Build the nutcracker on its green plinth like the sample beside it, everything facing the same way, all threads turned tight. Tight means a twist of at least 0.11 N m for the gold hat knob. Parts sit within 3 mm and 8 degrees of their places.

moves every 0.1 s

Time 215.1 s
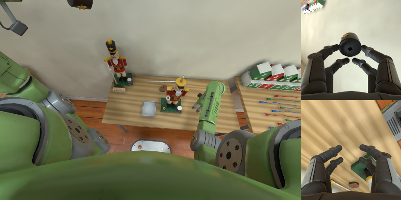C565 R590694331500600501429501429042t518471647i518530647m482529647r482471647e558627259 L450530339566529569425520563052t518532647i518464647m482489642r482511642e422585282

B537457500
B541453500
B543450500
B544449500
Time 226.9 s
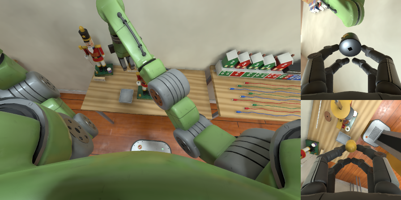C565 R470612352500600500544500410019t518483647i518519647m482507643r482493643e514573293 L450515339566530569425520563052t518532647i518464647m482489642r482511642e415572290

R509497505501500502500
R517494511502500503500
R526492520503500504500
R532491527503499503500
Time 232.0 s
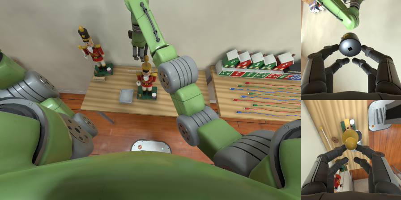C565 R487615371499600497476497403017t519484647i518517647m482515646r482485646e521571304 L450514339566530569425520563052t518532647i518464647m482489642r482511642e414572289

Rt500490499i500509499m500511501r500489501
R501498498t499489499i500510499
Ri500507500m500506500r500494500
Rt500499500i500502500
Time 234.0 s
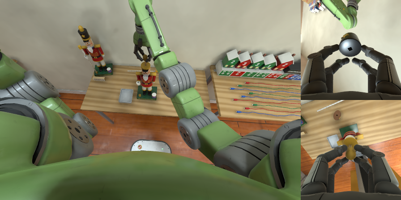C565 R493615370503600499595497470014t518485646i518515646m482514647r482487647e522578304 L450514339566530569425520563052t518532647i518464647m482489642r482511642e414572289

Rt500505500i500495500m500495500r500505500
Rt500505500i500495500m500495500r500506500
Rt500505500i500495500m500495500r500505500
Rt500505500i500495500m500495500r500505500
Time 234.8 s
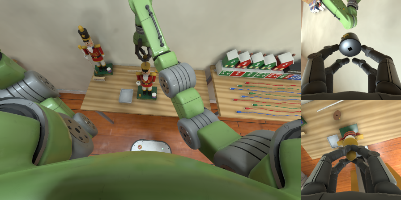C565 R493615370503600499595497469000t519497645i518503645m482503645r482497646e522578304 L450514339566530569425520563052t518532647i518464647m482489642r482511642e414572289

hold
Rt499512494i500482491m500481490r500520489
Rt499510495i500486493m500485492r500516491
hold
Ri500485492m500484492
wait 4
R501499498500513500500
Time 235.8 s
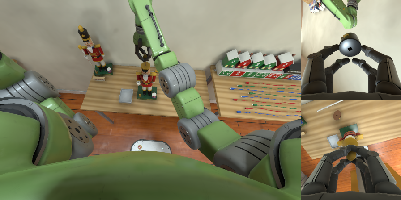C565 R493615370503600499595497468000t519497645i518503645m482503646r482497646e522578304 L450514339566530569425520563052t518532647i518464647m482489642r482511642e414572289

R501499498500535500500
R501499498500551500500r500516492
R502499499500557500500m500483491r500517491e502489500
R502499499501558500500t499512494i500482490m500481489r500519489e502495502
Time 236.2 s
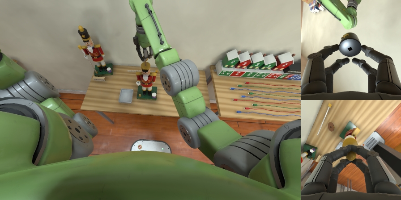C565 R493616370501600497549497413000t519497645i518503645m482503646r482498646e523574304 L450515339566530569425520563052t518532647i518464647m482489642r482511642e414572289

R501499499501558500500t499514493i500480489m500479488r500522488e501499502
R501499498500557500500t499515492i500479488m500478487r500523487e501501502
R501499498500558500500e501501501
R502499498500558500500r500523486e502501500
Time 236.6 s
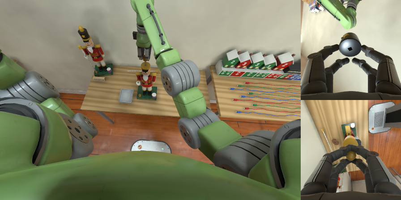C565 R493616370499600497469497405000t519497646i518503645m482503646r482497646e524574304 L450515339566530569425520563052t518532647i518464647m482489642r482511642e414572289

R502499498500558500500e502501501
R501499498500558500500e501501500
R501499498500558500500e501502499
R502499498500558500500e501502499
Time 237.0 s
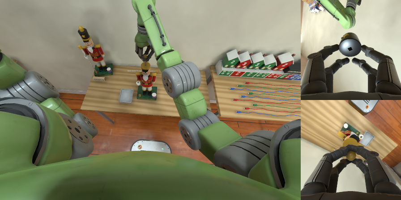C565 R493615370498600499409497459000t519497646i518503645m482504646r482497646e524575303 L450514339566530569425520563052t518532647i518464647m482489642r482511642e414572289

R502499498500558500500e501502499
R501499498500558500500e501500498
R501499498500558501500e500501499
R501499498500558501500e500501499
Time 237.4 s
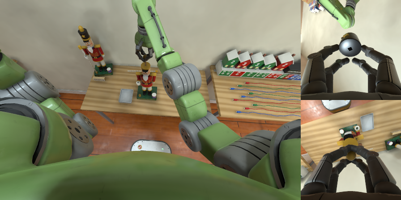C565 R493615370497600501408497540000t519497646i518503645m482504646r482497646e525575302 L450514339566530569425520563052t518532647i518464647m482489642r482511642e414572289

R501499498500558500500e499501499
R501499498500558500500e498500499
R501499498500558500500e498500500
R501499498500558500500e498500501
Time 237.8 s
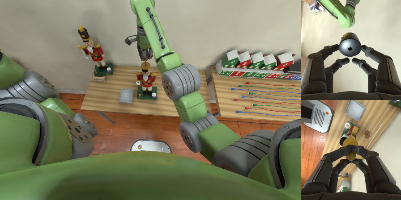C565 R493615370499600503468497595000t519497646i518503645m482504646r482497646e524576301 L450514339566530569425520563052t518532647i518464647m482489642r482511642e414572289

R501499498500558500500e498499501
R501499498500558501500e498499501
R501499498500558501500e498499502
R501499499500558500500e497499503
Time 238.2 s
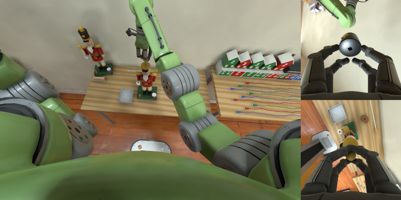C565 R493616370501600502539497592000t519497646i518503645m482504646r482497646e524575301 L450514339566530569425520563052t518532647i518464647m482489642r482511642e414572289

R501499499500558500500e497498504
R501499499501558500500e498497504
R501499498501558500500e498496504
R501499498500546500500
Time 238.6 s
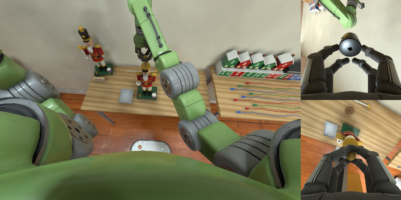C565 R493616370503600501597497524000t519497646i518503645m482504646r482497646e523575302 L450515339566530569425520563052t518532647i518464647m482489642r482511642e414572289

R501499498500524500500
Rt499513493i500482490m500481489r500520488
hold
Rr500520489
Rt499510495i500485492m500484491r500516491
Rt499500498i500497497m500496496r500503496
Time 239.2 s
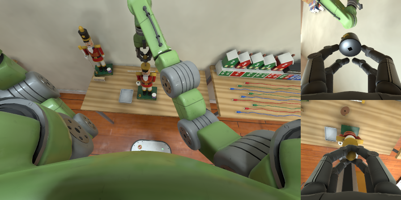C565 R493616370503600500599497512000t519497646i518503645m482504646r482498646e523573302 L450515339566530569425520563052t518532647i518464647m482489642r482511642e414572289

R501498498t499488500i500511501m500511500r500489500
Rt500484501i500517502m500516501r500483501
Rt500484502i500519502m500518502r500481502
Rt500493501i500512501m500511501r500488501
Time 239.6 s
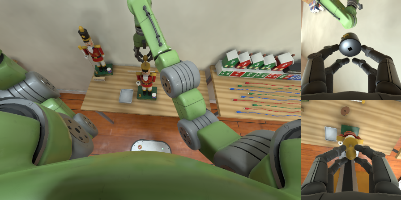C565 R493616370503600500599497512022t519480647i518519646m482519646r482481646e523573302 L450515339566530569425520563052t518532647i518464647m482489642r482511642e414572289

R502500499500488500500i500504500m500503500r500496500
R502500499500465500500t500501500i500499500r500501500
R501501498500449500500m500499500
R501500498500443500500
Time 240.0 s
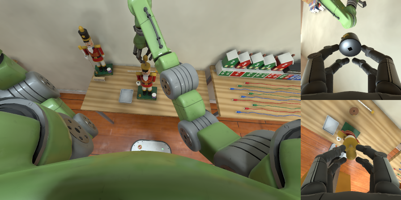C565 R493616370503600502580497560023t519480647i518520646m482520646r482480646e523576302 L450515339566530569425520563052t518532647i518464647m482489642r482511642e414572289

R502500498500442500500
R502499498500442500500e501507502
R501499498500442500500e502503501
R501499499500442500500e502500501
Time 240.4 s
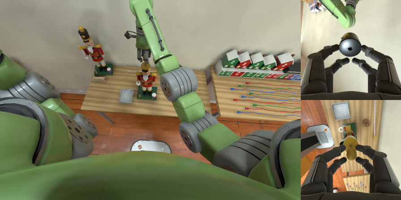C565 R493616370501600503509497600023t519480647i518519646m482520646r482481646e523579302 L450515339566530569425520563052t518532647i518464647m482489642r482511642e414572289

R502500499500442500500e502498500 Le499500501
R502499498500442500500
R502499498500442500500
R501499499500442500500
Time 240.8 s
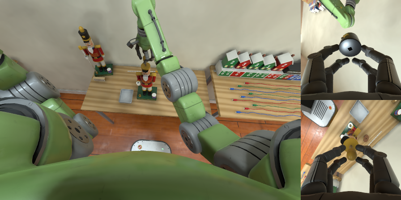C565 R493617370498600502432497573023t519480647i518519646m482520646r482481646e524581302 L450515339566530569425520563052t518532647i518464647m482489642r482511642e414573289

R501499499500442500500
R501499499500442500500
R501499499500442500500
R501499499500443500500
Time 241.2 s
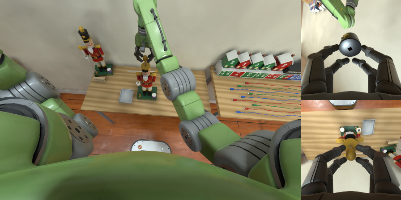C565 R493617370497600500400497498023t519480647i518519646m482520646r482481646e524583304 L450515339566530569425520563052t518532647i518464647m482489642r482511642e414573289

R501499498500443500500
R501499498500442500500
R501499498500442500500
R501499499500442500500
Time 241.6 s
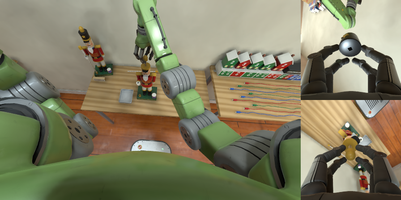C565 R493617370498600498426497432023t519480647i518519646m482520646r482481646e524581305 L450515339566530569425520563052t518532647i518464647m482489642r482511642e414573289

R501500499500442500500
R501500498500442500500
R501499498501442500500
R501498498501442500500
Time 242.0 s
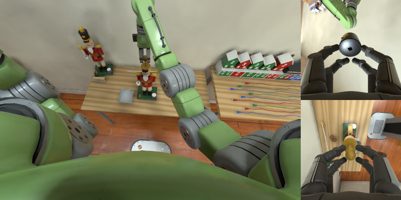C565 R493617370500600497512497401023t519480647i518519646m482520646r482481646e523580305 L450515339566530569425520563052t518532647i518464647m482489642r482511642e414573289

R501499498500442500500t500505500i500496500m500496500r500505500
R501499498500442500500
R501499498500442500500t500505500i500496500m500496500r500505500
R501499498500442500500t500505500i500496500m500496500r500505500
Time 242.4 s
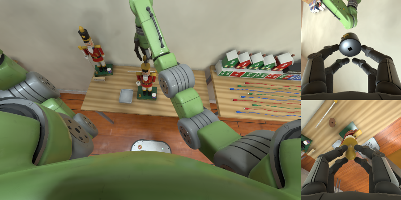C565 R493617370503600498581497442013t519486647i518516646m482516646r482486646e522580305 L450515339566530569425520563052t518532647i518464647m482489642r482511642e414573289

R501499498500454500500t500505500i500496500m500496500r500505500
R502499498500477500500t500505500i500496500m500496500r500505500
Rt500505500i500496500m500496500r500505500
Rt500505500i500496500m500496500r500505500
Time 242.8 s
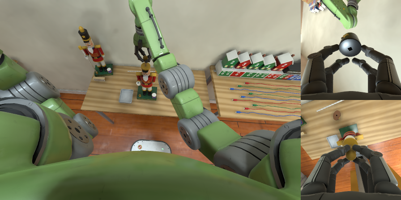C565 R493616370503600499595496469003t519492647i518511646m482511646r482491647e522580305 L450515339566530569425520563052t518532647i518464647m482489642r482511642e414573289

R501500499500500501500t500505500i500495500m500496500r500505500
Ri500495500m500496500r500501500
R501499498500512500500t500501499i500499500m500499500r500502499
R501499498500535500500t500507496i500491495m500491496r500510495
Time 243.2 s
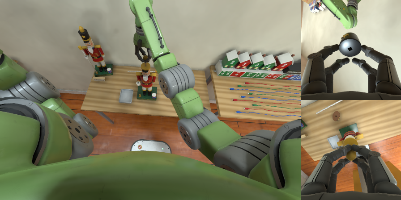C565 R493617370503600498591497458000t519494647i518508647m482509647r482493647e522580305 L450515339566530569425520563052t518532647i518464647m482489642r482511642e414573289

R501499498500552500500t500513493i500482490m500483491r500519490
R502499499501557500500t500517491i500477487m500477488r500524487
R502498499501557500500m500481489r500520489
R502498498500558500500r500519489e502494502
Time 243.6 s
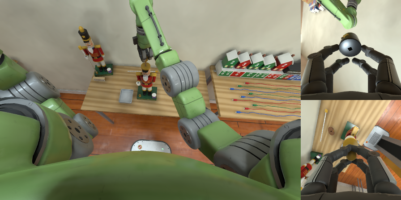C565 R493617370501600497531497405000t520498645i518504644m482505645r482499644e523575304 L450515339566530569425520563052t518532647i518464647m482489642r482511642e414573289

R502498498500558500500e501500503
R501499498500558500500e501503502
R501499498500558500500
R501499498500557500500e501499499
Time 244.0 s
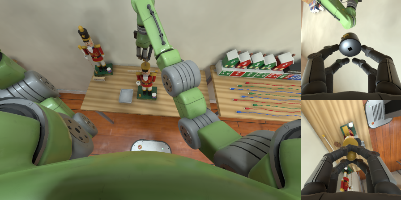C565 R493616370499600497450497413000t520498646i518504644m482505645r482499644e524574303 L450514339566530569425520563052t518532647i518464647m482489642r482511642e414572289

R502498498500558500500e501502499
R501498498500558500500e501503499
R501499498500558500500e501501498
R501499498500557500500t499515492e500501498
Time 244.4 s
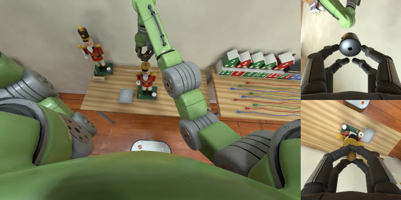C565 R493615370497600500402497478000t520498646i518503644m482505645r482499644e525574302 L450514339566530569425520563052t518532647i518464647m482489642r482511642e414571289

R502499498500558500500e500501498
R501499498500558500500e500501498
R501499498500558500500e499502500 Le501500501
R501499498500558500500m500480489
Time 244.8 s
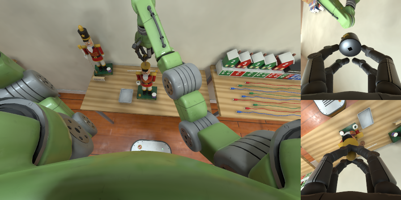C565 R493615370498600501413497549000t520497646i518503644m482505645r482499644e525575301 L450514339566530569425520563052t518532647i518464647m482489642r482511642e414571289

R501499498500558501500
R501499498500558501500
R501499498500545500500
R501499498500523500500
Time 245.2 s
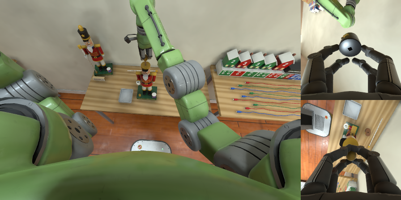C565 R493615370500600503476497597000t520497646i518503644m482505645r482499644e525570300 L450513339566530569425520563052t518532647i518464647m482489642r482511642e414571289

R501499498500507500500
hold
hold
hold
R501499499501523500500
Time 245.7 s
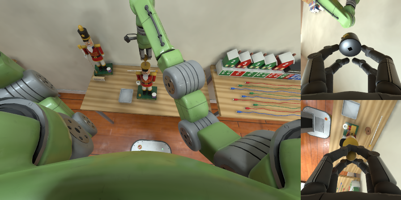C565 R493615370500600502478498597000t520497646i518503644m482505645r482499644e525570300 L450513339566530569425520563052t518532647i518464647m482489642r482511642e414571289

R501499498501546500500
R501499498500557500500
R501499498500558500500
R501499499500558500500
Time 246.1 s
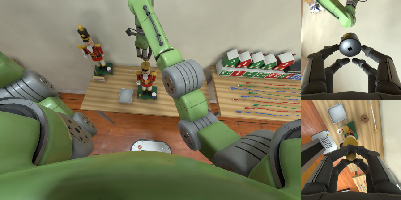C565 R493615370502600502549497587000t520497646i518503644m482505645r482499644e524570300 L450513339566530569425520563052t518532647i518464647m482489642r482511642e414571289

R501499499500558500500
R501499499501558500500
R501499498501554500500
R501499498500535500500
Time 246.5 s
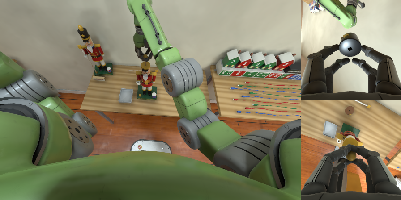C565 R493615370503600501597497525000t520497646i518503644m482505645r482499644e523569301 L450513339566530569425520563052t518532647i518464647m482489642r482511642e414571289

R501499498500514500500
hold
hold
Ri500482490m500481489
R502498498t499508495i500489495m500488494r500510494e499503503
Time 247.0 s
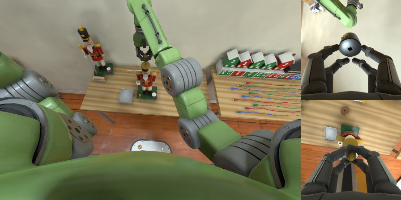C565 R493615370503600500599497513000t520497646i518503644m482505645r482499644e523569301 L450513339566530569425520563052t518532647i518464647m482489642r482511642e414571289

Rt499494499i500504500m500503499r500494500e499504503
R501498499t499484501i500515503m500513502r500483502
Rt499482502i500518503m500516503r500481503
R501498498500497500500t499487501i500517502m500514502r500482502
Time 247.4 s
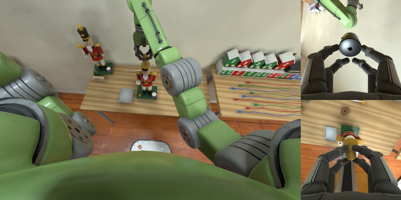C565 R493614370503600500599497513014t519484646i518514646m482514646r482486646e523569302 L450513339566530569425520563052t518532647i518464647m482489642r482511642e414570289

R502500498500477500500t500496500i500507501m500506501r500493501
R502500498500456501500i500501500m500501500r500499500
R502501498500445500500t500501500
R501500498500443500500
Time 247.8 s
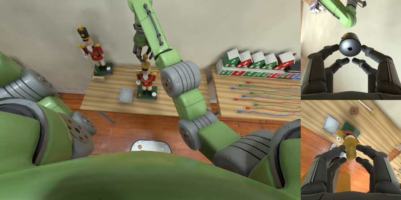C565 R493614370503600502580497560024t519480647i518521646m482520647r482480647e523573302 L450513339566530569425520563052t518532647i518464647m482489642r482511642e414570290

R501500498500443500500
R501499499500443500500
R502499499500443500500e501505501
R502499498500443500500
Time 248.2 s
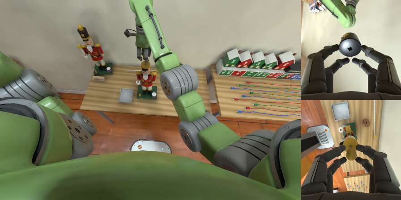C565 R493614370501600503520497598024t518480647i518520646m482520647r482480647e523577302 L450513339566530569425520563052t518532647i518464647m482489642r482511642e414570289

R502499498500443500500e502501501
R501500498500443500500e501499502
R501499499500443500500e501497502
R501500499500442500500
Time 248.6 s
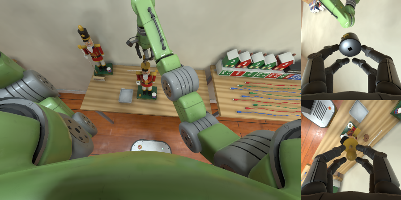C565 R493615370498600503434497575024t518480647i518520646m482520647r482480647e524578302 L450514339566530569425520563052t518532647i518464647m482489642r482511642e414571289

R501499499500442500500e500499505
R502499499500443500500e500496504 Le500500501
R501499498500443500500
R501499498500443500500
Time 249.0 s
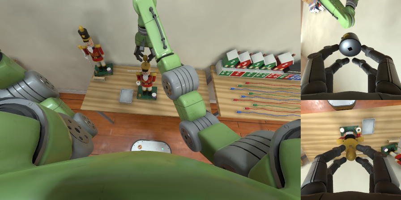C565 R493616370497600500400497502024t518480647i518520646m482520647r482480647e524579303 L450514339566530569425519563052t518532647i518464647m482489642r482511642e414572289

R501499499500443500500
R501499499500443500500
R501500499500443500500
R501499499500442500500
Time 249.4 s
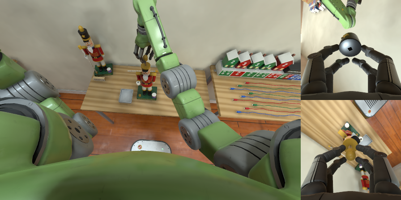C565 R493616370498600498431497428024t518480647i518520646m482520647r482480647e524580305 L450514339566530569425520563052t518532647i518464647m482489642r482511642e414572289

R501499498500443500500
R501499498500443500500
R501499498500443500500
R501499498501442500500t500503500i500498500m500497500r500503500
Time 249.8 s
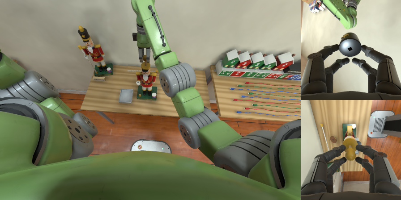C565 R493616370501600496506496400024t518480647i518520646m482520647r482480647e523579306 L450514339566530569425520563052t518532647i518464647m482489642r482511642e414572289

R501499498501442501500t500505500i500495500m500495500r500505500
R501499498500443500500t500505500m500495500
R501499498500443500500t500505500i500495500m500495500r500505500
R501499498500446500500t500505500i500495500m500495500r500505500
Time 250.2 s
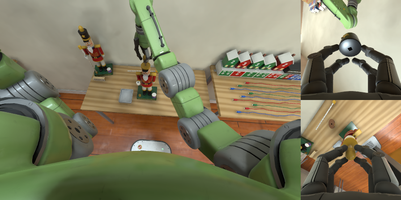C565 R493616370502600498571497430014t518485646i518516646m482515647r482484647e522579305 L450514339566530569425520563052t518532647i518464647m482489642r482511642e414572289

R501499498500466500500t500505500i500495500m500495500r500505500
R501499498500487500500t500505500i500495500m500495500r500505500
Rt500505500i500495500m500495500r500505500
Rt500505500i500495500m500495500r500505500
